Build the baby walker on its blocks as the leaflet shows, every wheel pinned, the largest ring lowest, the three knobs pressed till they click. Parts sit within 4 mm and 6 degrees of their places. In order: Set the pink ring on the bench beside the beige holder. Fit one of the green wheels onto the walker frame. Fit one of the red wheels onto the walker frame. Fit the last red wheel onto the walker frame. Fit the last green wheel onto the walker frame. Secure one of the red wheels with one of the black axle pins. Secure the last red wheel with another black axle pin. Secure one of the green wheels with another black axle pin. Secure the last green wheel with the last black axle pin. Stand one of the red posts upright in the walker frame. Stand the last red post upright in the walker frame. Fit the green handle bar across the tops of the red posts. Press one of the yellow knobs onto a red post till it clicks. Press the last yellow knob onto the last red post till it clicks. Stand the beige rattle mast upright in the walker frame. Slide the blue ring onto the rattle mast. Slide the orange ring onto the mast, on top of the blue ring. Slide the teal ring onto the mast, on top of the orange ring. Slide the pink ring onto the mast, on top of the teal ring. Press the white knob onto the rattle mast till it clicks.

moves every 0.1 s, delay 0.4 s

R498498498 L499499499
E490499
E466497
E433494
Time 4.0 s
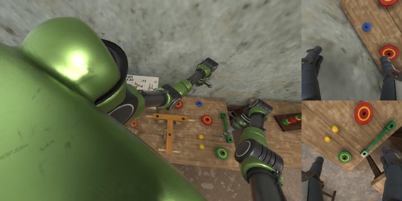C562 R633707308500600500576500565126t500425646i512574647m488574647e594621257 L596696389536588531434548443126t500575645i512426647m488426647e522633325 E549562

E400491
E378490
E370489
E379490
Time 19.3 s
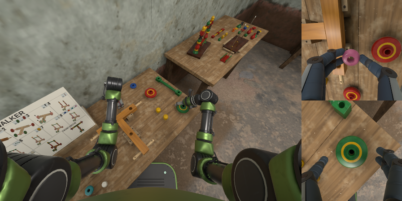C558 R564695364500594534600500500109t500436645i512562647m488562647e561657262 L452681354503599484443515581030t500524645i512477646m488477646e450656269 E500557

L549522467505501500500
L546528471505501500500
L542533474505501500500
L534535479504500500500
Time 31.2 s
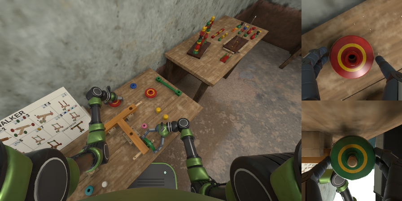C558 R500697297429532437568509427093t500446645i512556647m488556647e558658236 L431706379494594533598500517105t500562645i512439647m488439647e439654274 E500557

R508497506501501499500m500504500 Lt500500501i500501500m500505500
R516493511501502497500t500496500i500501500m500501500 Lt500489501i500508501m500507501
R527489515503504493500 Lt500477500i500517501m500515501
R537487516505506490500 L501498499t500467497i500524500m500522500
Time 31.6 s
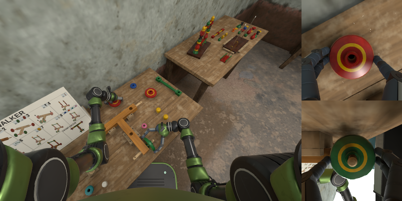C558 R500697297429532437568509427100t500442645i512559647m488560647e558658236 L431706379494594533598500517096t500557645i512444646m488444647e439654274 E500557

R547486512507509487500 L501491499499499499500m500523500
R555486507508510485500 L502482498498499498500i500526499m500525499
R560487500508511483500 L506475497496498496500
R562489496507511483500 L511473493495497495500
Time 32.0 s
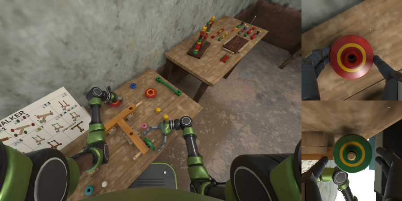C558 R507694302429537441566507425108t500437645i512562647m488562647e557658237 L431706379494594533598500517093t500555645i512445647m488445647e439654274 E500557

R562491492507511483500 L521472488493496492500
R563492491507510482500 L530471483491495490500
R563492489507510482500 L539471480489495488500
R563492489507510482500 L545472478487495487500
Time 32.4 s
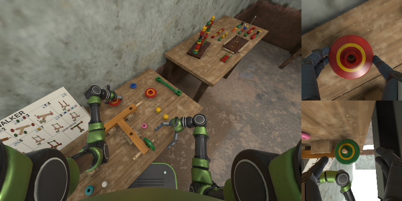C558 R526690305430555454557503418108t500437645i512561647m488562647e553658231 L432700379497595530598497519092t500554645i512445647m488445647e439654275 E500557

R562493489507511482500 L549473476487495486500
R562494489507511482500 L550474476487495485500
R562495489507511482500 L550475475487495485500
R562495489507511482500 L549476475487496485500
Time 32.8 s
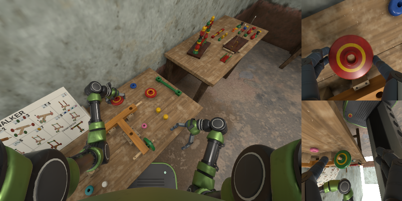C558 R549688302438573469545500411108t500437645i512561647m488562647e547657230 L444690373507598519596488526092t500554645i512445646m488445647e441654274 E500557

R562495489506511482500 L544478475489497485500
R562495490506511482500 L539479478491497486500
R563495490506511482500 L530482482493498489500
R562495491506511482500 L522486488495498492500
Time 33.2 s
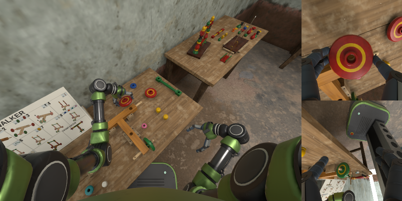C558 R571686299452586484532500405108t500437645i512561647m488562647e543657233 L462681364524597504591476535092t500554645i512445646m488445647e443655273 E500557

R558495492506511483500 L513492493497499495500
R552495494506510485500
R541495495504508488500 L501498498
R530496497503506491500 L499499499
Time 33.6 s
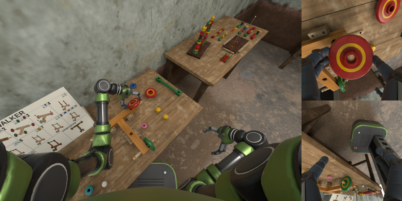C558 R594684296470595497518502402108t500437645i512561647m488562647e544658238 L475674357538592495585467541092t500554645i512445646m488445647e445655270 E500557

R517498498
R508499499501502497500
hold
R500499499500500499500
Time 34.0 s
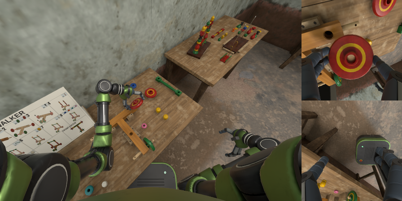C558 R612683294486599506507507400108t500437645i512561647m488562647e546658241 L478673355541591494584465542092t500554645i512445646m488445647e445656270 E500557

hold
hold
B500499504
B499499511
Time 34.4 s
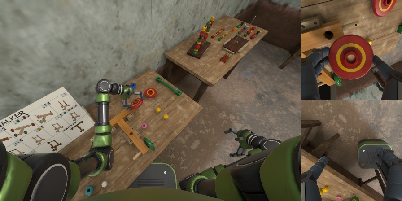C558 R615683294490599507505508400108t500437645i512561647m488562647e547658241 L478673355541591494584465542092t500554645i512445646m488445647e445656270 E500557

B499498519
B498496527
B498495535
R500500499 B497495542
B497494549
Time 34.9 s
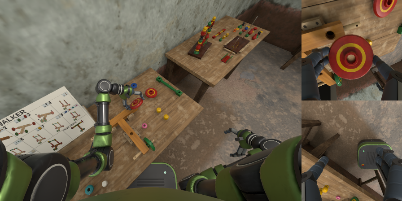C558 R615683294490599507505507400108t500437645i512561647m488562647e546658241 L478673355541591493584465542092t500554645i512445646m488445647e445656269 E500557

B497492555
B497491561
B496491566
B496491571
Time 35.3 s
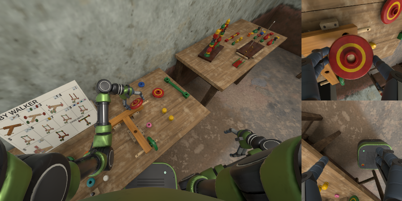C558 R615683294490599507505507400108t500437645i512561647m488562647e546658242 L478673355541591494584465542092t500554645i512445646m488445647e444656268 E500557

B496490574
B496490578
B496489580
B495489582
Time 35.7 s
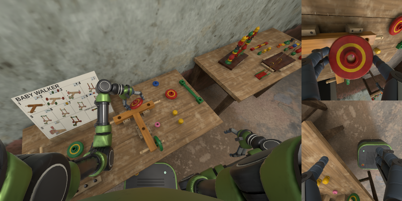C558 R615683294490599507505507400108t500437645i512561647m488562647e546658242 L478673355541591493584465542092t500554645i512445646m488445647e444656268 E500557

B495489583
B495489584
B496489583
B496489581
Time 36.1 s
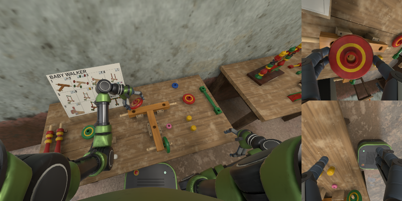C558 R615683294490599507505507400108t500437645i512561647m488562647e547658242 L478673355541591494584465542092t500554645i512445646m488445647e444656268 E500557

B496489579
B495490576
B496490572
B496491568
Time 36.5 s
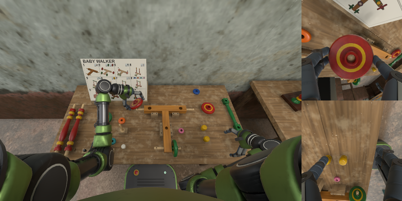C558 R615683294490599507505507400108t500437645i512561647m488562647e547658243 L478673356541591494584465542092t500554645i512445646m488445647e444656268 E500557

B496492563
B497493557
B497493551
B497494545
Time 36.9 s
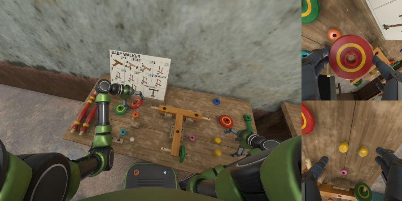C558 R615683294490599507505507400108t500437645i512561647m488562647e547658242 L478673356541591494584465542092t500554645i512445646m488445647e444656268 E500557

B498495538
B499496530
B499497522
B499498515
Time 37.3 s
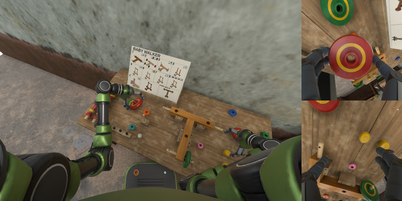C558 R615683294490599507505507400108t500437645i512561647m488562647e547658242 L478673355541591494584465542092t500554645i512445646m488445647e445656269 E500557

hold
hold
hold
hold
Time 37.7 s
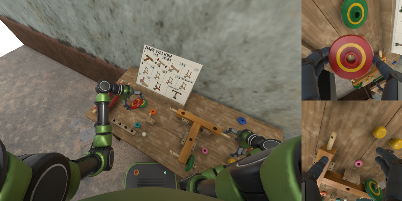C558 R615683294490599507505507400108t500437645i512561647m488562647e546658241 L478673355541591494584465542092t500554645i512445646m488445647e445656269 E500557

R509502500499502497500t500499501i500502500m500501500 L509503501498499499500
R520504500499504494500 L519506502495497498500
R535506501498507490500t500499500i500501500 L532509505492495497500
R545507501497510488500 L543510508489494495500
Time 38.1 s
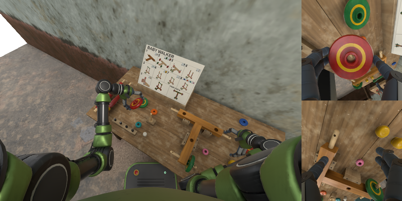C558 R615683294490599507505507400108t500437645i512561647m488562647e547658241 L478673355541591494584465542092t500554645i512445646m488445647e445656270 E500557

R554507502496512485500 L551508510487494493500
R558507503496512483500 L555506511485494491500
R557507503496512483500 L553506510485495489500
R553507502496511484500 L549509509485495487500
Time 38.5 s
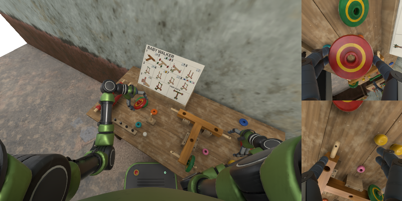C558 R626685295501600505498505400110t500436646i512563647m488563647e550658243 L488676357545589488580466549092t500554645i512445646m488445647e447655272 E500557

R542510501496509486500 L542516508486496486500
R532513501497507488500 L537522507487496484500
R521516500497506491500 L531526506488497483500
R513516500498504493500 L527527506489497482500
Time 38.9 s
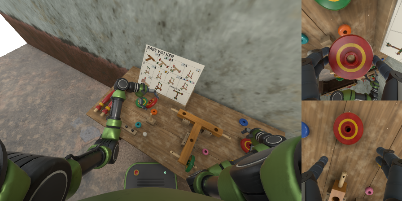C558 R646688296520598498484501401110t500436645i512563647m488563647e557659246 L507679361556579475573467560092t500554645i512445646m488445647e451652279 E500557

R506511499499503495500 L525527505490497481500
L523526503490496481500
L521522500491496482500
L518517499493496485500
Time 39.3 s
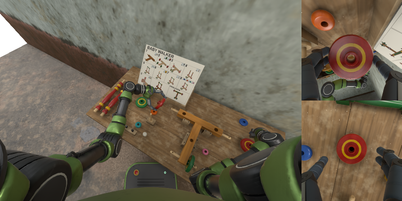C558 R656693296531595492476500403110t500436645i512563647m488563647e559659246 L520687363571561465564464568092t500554645i512445646m488445647e453649286 E500557

L514511497495497488500
L510506496497498491500
L505503496
L502500498499499498500
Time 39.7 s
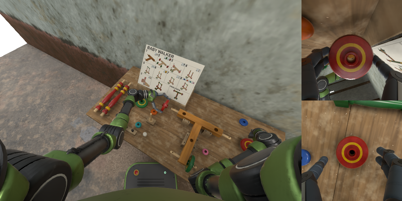C558 R657694296533594491475500403110t500436645i512563647m488563647e558659246 L528695364584539463552460575092t500554645i512445646m488445647e456644294 E500557

hold
hold
hold
hold
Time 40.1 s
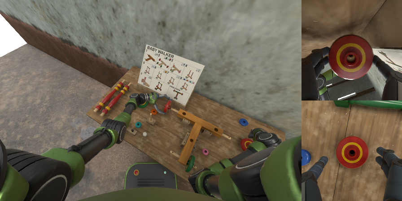C558 R656694296533594491475500403110t500436645i512563647m488563647e558659246 L531697363588531463547458577092t500554645i512445646m488445647e458642298 E500557

hold
R499499500 L498499498
hold
hold
R499499499
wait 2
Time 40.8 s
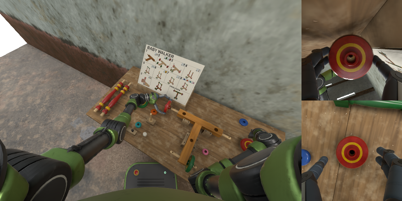C558 R656694296533594491475500403110t500436645i512563647m488563647e558659246 L531697363588531464547458578092t500554645i512445646m488445647e458643297 E500557

R500507499 L502498498500501499500
R501515498 L504498497
R502522498 L506498496
R503522498 L506499495
R503520498 L509499493
R502516498 L513498491
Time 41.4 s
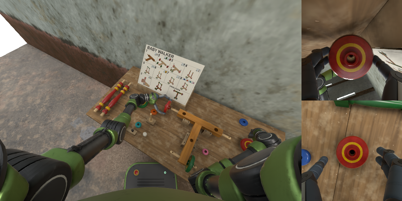C558 R657696296533594491475500403110t500436645i512563647m488563647e557659246 L532697363588531463547458577092t500554645i512445646m488445647e458642298 E500557

R501510498 L518498488
L520499486
L520499485
L518499487
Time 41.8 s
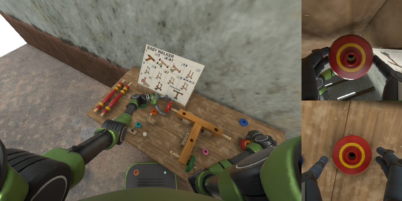C558 R658704295533594491475500403110t500436645i512563647m488563647e557659246 L534697361588531463547458577092t500554645i512445646m488445647e459643295 E500557

L514498490
L510499492
L506499495
hold
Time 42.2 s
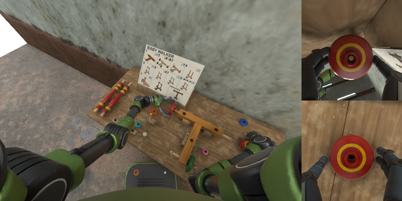C558 R658706295533594491475500403110t500436645i512563647m488563647e557659246 L542697357588531463548458577092t500554645i512445646m488445646e461645291 E500557

hold
hold
R500500500500499499500t500504500i500497500m500497500 Lt500477499i500520500m500519500
Rt500505500i500496500m500496500 L498498500t500492501i500507501m500507501
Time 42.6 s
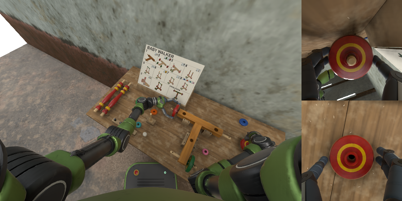C558 R658706295533594491475500403110t500436645i512563647m488563647e557659246 L545697354588531463548458577092t500554645i512445646m488445646e462646290 E500557

R500500500t500505500i500496500m500496500 Lt500501500i500499500m500499500
R500500499499500500500t500505500i500496500m500496500 Lt500502500i500498500m500498500
Rt500505500i500496500m500496500 Lt500503500i500497500m500497500
R499499499t500505500i500496500m500496500 L498499499t500504500i500496500m500496500
Rt500500501i500496500m500495500 L492497502501500501500t500507500i500494500m500495500
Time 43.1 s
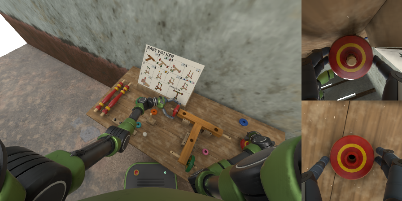C558 R658706295534594492476500403103t500440645i512560647m488560647e557659246 L545697354588531463548458577094t500555645i512444647m488444647e462646290 E500557

Rt500506501 L484494505502500503500t500505500i500497500m500498500
Rt500518500i500488501m500488501 L478491508505500508500
R499498499501500500500t500530498i500480501m500481501 L475489509508500513500i500501500
R500493499501500502500t500531497i500477500m500477500 L473487510510499516500
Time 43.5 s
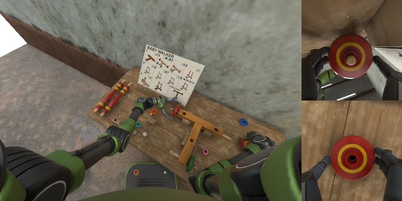C558 R658706295533594491476499403096t500444645i512557647m488557647e558659246 L545696355588531463548458577102t500559645i512440647m488440647e462646290 E500557

R500488499502501504500t500531497i500474500m500474500 L472487510511499518500
R500486499504502509500t500530497 L471487511512499519500
R500488499506503514500 L471488511512500519500
R500489499507504518500 L471489510512499519500
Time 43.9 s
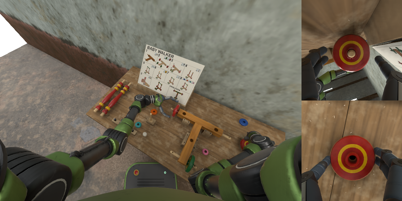C558 R658706295533594491476499403093t500447645i512556647m488556647e558659246 L538694358584543465552458574108t500563645i512438647m488438647e458649285 E500557

R499490499507504520500 L471490510512499519500
R498490498508504520500 L471491509512500519500
R497490498508504521500 L470492509511500519500
R495491499508504521500 L470493508511500519500
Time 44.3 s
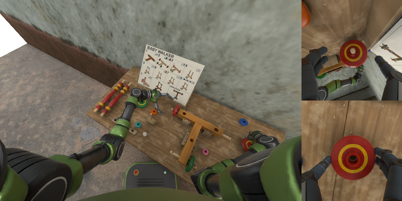C558 R658702295521598495473501404092t500447645i512556647m488556647e564658248 L527690362571565474561461569107t500563645i512438647m488438647e455651281 E500557

R494491499508505521500 L470494508511499519500
R493492499508505521500 L470495507512499520500
R493492499508504521500 L470496507512500520500
R492493499508504520500 L471497507511500520500
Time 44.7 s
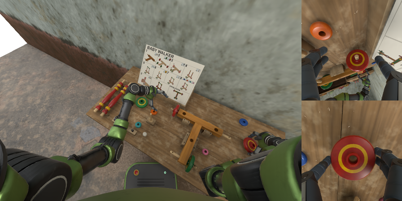C558 R657699295496600504468503405092t500447645i512556647m488556647e573657251 L516688366554583485569467564107t500563645i512438647m488438647e454652279 E500557

R491493499508504520500 L471498507511500519500
R490494499509504521500 L471499507511499519500
R489494500509503521500 L470501506512499519500
R488495500509503521500 L471504506512499520500
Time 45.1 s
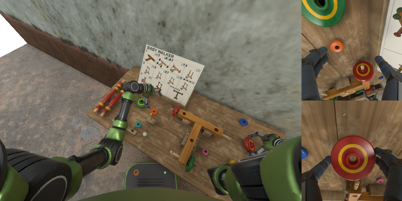C558 R654697296471594515462503408092t500447645i512556647m488556647e581655251 L505687369532595499576475561107t500563645i512438647m488438647e454653277 E500557

R487496501509503520500 L473508506511500520500
R485497501509503520500 L478512506510500518500
R484498502509503520500 L483516505509499516500
R482501502509503520500 L489516504508499513500
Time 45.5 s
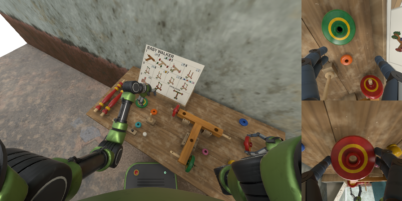C558 R650695296449582526457502410092t500447645i512556647m488556647e586654250 L494687372509599512580485559107t500563645i512438647m488438647e454654273 E500557

R480505503510503520500 L493513502506500510500
R479507504510503518500 L497507501504500506500
R480508505509503517500
R482507505508503513500
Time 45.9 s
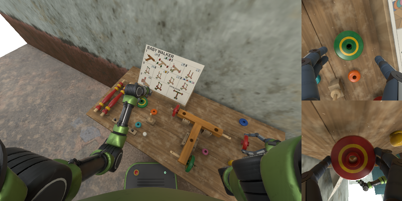C558 R644694297432563537453500412092t500447645i512556647m488556647e589653250 L486692375487596524581496558107t500563645i512438647m488438647e454655270 E500557

R485506504506503509500
R490503502504502505500
hold
hold
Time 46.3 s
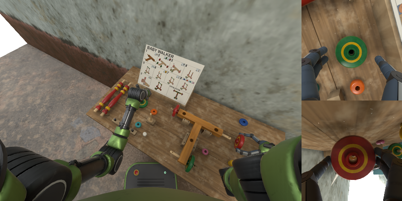C558 R637696299421541546450499414092t500447645i512556647m488556647e588653249 L485694376480594528581500558107t500563645i512438647m488438647e454655269 E500557

hold
R499499501500499500500 L499508500t500502500i500499500m500499500
R497499502500498501500 L498516501
R495498503 L497522501499500500500t500501500
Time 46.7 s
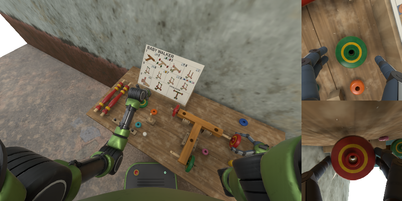C558 R634697300420534549448500415092t500447645i512556647m488556647e587654249 L485694376480594528581500558107t500563645i512438647m488438647e454655269 E500557

R493498504 L497523502m500499500
R489499506 L498520502
R485499508 L498517501
R481499510 L498510501
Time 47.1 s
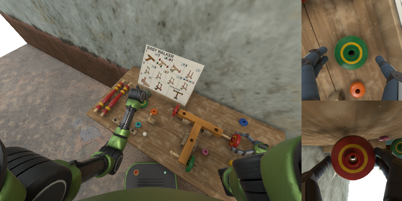C558 R634697301419533548449500414092t500447645i512556647m488556647e588653249 L485699376480594528581500558110t500564645i512437647m488438647e454655269 E500557

R478499512
R478499512
R480499511 L499499499
R484499508
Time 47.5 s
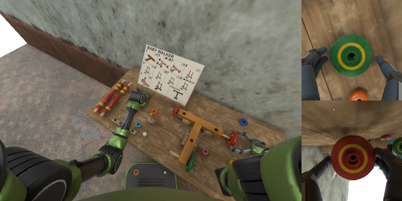C558 R629697304419533548449500414092t500447645i512556647m488556647e583655250 L484705377480594527581500558110t500564645i512437647m488437647e454655269 E500557

R488499506501500500500
R493499503
hold
hold
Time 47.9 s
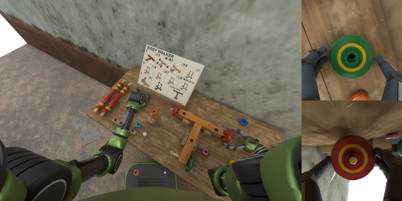C558 R622697308419533548449500414092t500447645i512556647m488556647e577657250 L484706377480594527581500558110t500564645i512437647m488437647e454655269 E500557

R499499499
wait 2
Rt500515500i500487501m500486501 L499500500t500494500i500505500m500505500
R500498499t500499500i500500501m500500501 L499501500
Rt500499500i500502500m500502500 L499501500501500500500t500495500i500505500m500505500
Rt500498500i500502500m500503500 Lt500494500i500505500m500505500
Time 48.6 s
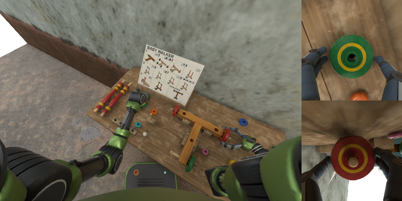C558 R621697309419533548449500414092t500447645i512556647m488556647e575657250 L484706377480594527581500558110t500564645i512437647m488437647e454655269 E500557

Rt500497500i500503500m500503500 Lt500494500i500505500m500505500
R501499498t500491500i500506500m500505500 Lt500499500i500505500m500505500
R507496494500499499500t500493500i500505500m500503500 Lt500494501
R513492491501498499500i500501500m500500499 Lt500482501i500512501m500512501
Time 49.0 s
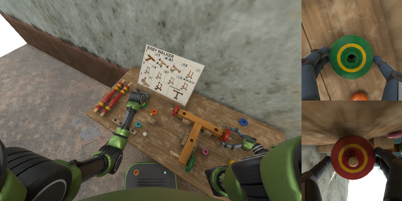C558 R621697309419533548449500414097t500445645i512559647m488559647e575657250 L484706377480594528581500558098t500558645i512443646m488443647e454655269 E500557

R516488490502497498500i500498500m500499500 Lt500470499i500520501m500520501
R512484491502495497500 L499497499t500468497i500524500m500524500
R506480495503494496500 L499490498500499499500t500469497i500526500m500526500
R498476499503493496500 L498482497499499497500
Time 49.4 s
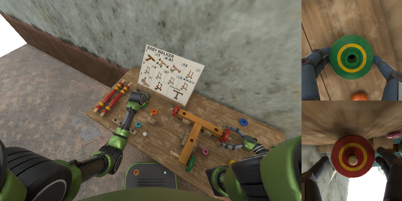C558 R623696308419533547450501413109t500437645i512564647m488562647e578656250 L484706377480594528581500558094t500556645i512445646m488445646e454655269 E500557

R487470504505491495500 L497475491498499494500
R478465509506489494500 L496471483497498491500
R466462514507486492500 L494469470496497487500
R457461518508484492500 L493467459495496484500
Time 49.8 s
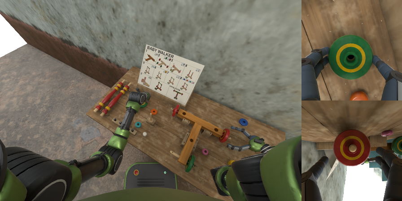C558 R626690306417535543456505410108t500437645i512562647m488562647e581655250 L484703377481594528581499559092t500553645i512445646m488444646e454655269 E500557

R451462520508483491500 L491468449493496482500
R447466521508482492500 L492470443492496481500
R444471520508482492500 L493473440491495481500
R441476520509482492500 L495475439489494481500
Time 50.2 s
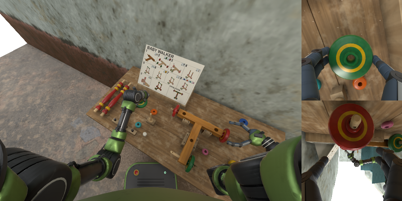C558 R616677310414540532472516405108t500437645i512562647m488562647e576657251 L483693368494597523578490562092t500553645i512445646m488444646e450657262 E500557

R439482518509482492500 L499477439488495481500
R438486517508482492500 L502480440487495481500
R437490515508481492500 L508485443487496482500
R436494514508481492500 L513491447486496483500
